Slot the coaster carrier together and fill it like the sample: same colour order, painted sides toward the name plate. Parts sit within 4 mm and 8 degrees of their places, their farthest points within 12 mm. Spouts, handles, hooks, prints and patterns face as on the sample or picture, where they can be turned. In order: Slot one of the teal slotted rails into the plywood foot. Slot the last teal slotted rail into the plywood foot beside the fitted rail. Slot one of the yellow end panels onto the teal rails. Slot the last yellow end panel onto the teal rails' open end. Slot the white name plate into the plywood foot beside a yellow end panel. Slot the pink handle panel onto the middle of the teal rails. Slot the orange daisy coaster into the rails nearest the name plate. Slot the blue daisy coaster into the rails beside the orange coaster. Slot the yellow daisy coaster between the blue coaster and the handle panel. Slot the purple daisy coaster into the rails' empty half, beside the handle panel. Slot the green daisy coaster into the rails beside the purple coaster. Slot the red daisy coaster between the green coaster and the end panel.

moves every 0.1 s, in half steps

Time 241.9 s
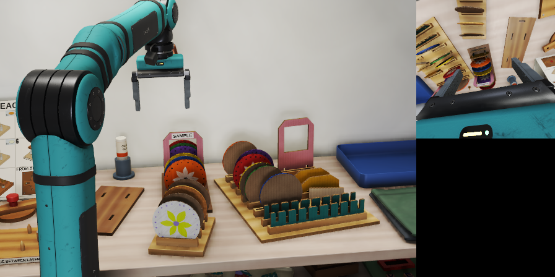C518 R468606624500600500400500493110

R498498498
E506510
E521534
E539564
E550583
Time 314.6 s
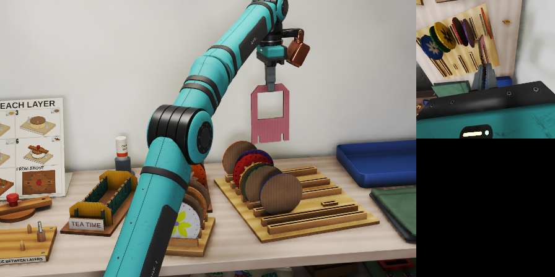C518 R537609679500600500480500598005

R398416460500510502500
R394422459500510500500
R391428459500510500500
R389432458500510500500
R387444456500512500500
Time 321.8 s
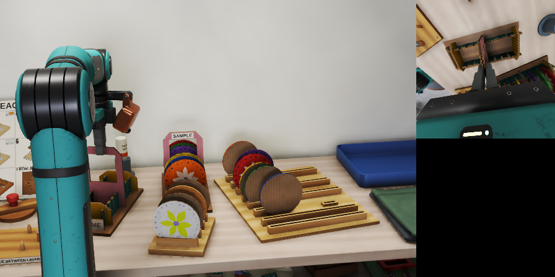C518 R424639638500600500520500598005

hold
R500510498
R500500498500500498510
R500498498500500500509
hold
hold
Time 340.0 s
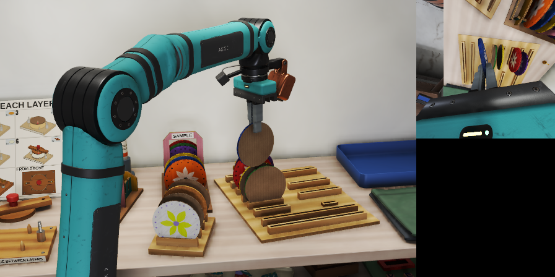C518 R522619618501600500438500578005

R373472506499418502500
R368476506501416501500
R369478506501416502500
R368478505501416502500
R369480507500416500500
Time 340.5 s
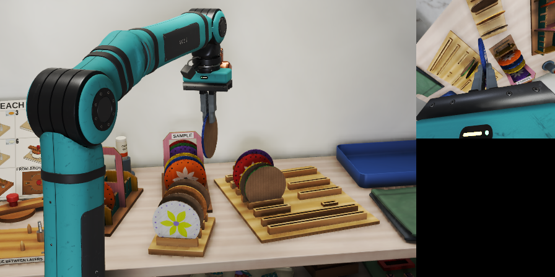C518 R493613620501600500403501524005

R368478506500416502500
R368478507500416502500
R368480507500414502500
R369480508500414502500
R369480507499414502500
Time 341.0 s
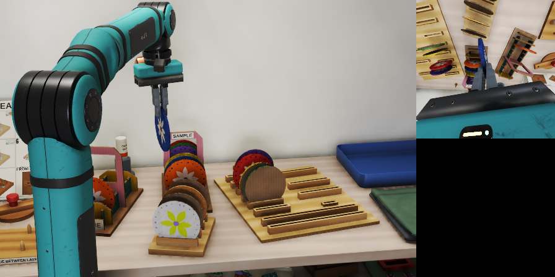C518 R464609622501600500409501459005

R370480507499416502500
R370482508502416501500
R374494507502420501500
R384512507501426501500
R400546505498436501500
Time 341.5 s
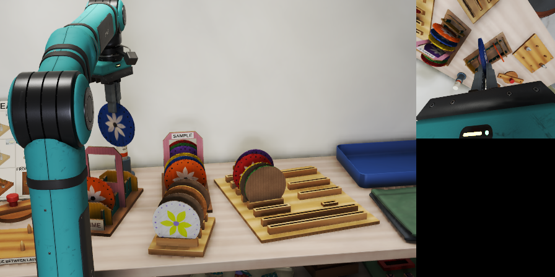C518 R435607624501600501452501412005

R416572505498446501500
R438576503499460503500
R458558501501472502500
R479530499
R491512498
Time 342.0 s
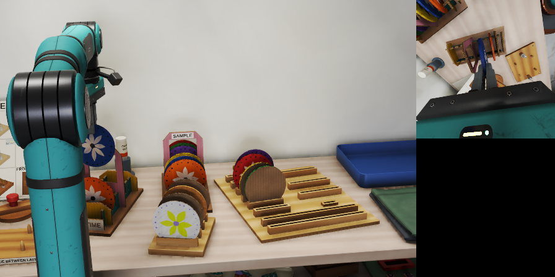C518 R422620625500600500480500402005

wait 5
R502498500
hold
hold
R502498498
hold
hold
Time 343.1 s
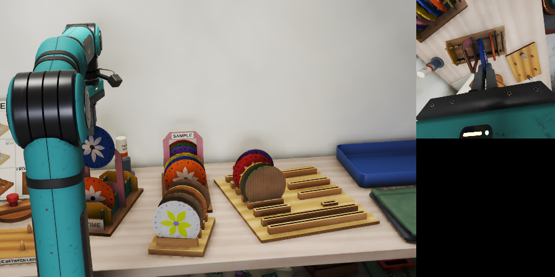C518 R422621625500600500480500402005

R500522498
R499550496
R499588496
R502608498500500500500
R502606498
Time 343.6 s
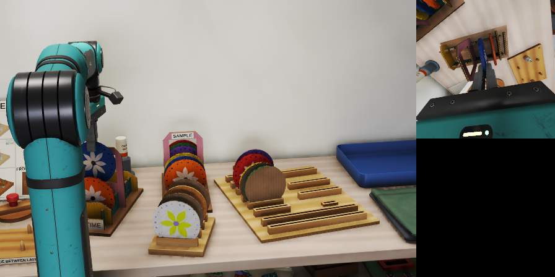C518 R422634625500600500480500402005

R500586498
R499554496
R500532498500500500500
R502514498
hold
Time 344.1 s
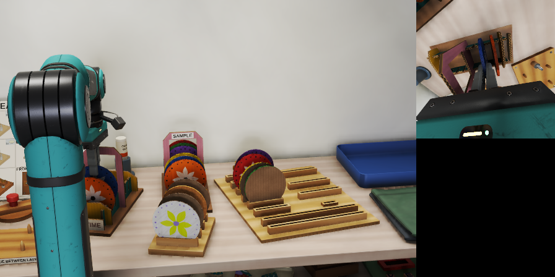C518 R422648625500600500480500402005

hold
R500498498
hold
R500500498
R500512498
R500524498
R500528498
